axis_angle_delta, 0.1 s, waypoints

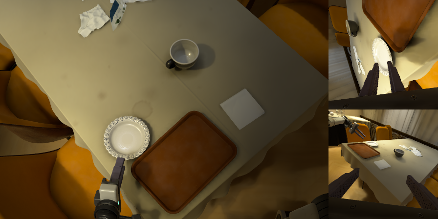R 425 -25 237, 6 93 -35, 100 -3 9, 128. L 203 777 74, 85 0 -52, -52 0 -85, 23. Camera -75 566 1235, 38 7 -92, 10 -99 -4

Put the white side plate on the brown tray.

right position: 0.0 0.0 0.0
left position: 0.4 0.1 -0.7; rotation: -0.33 0.24 0.91 0.1
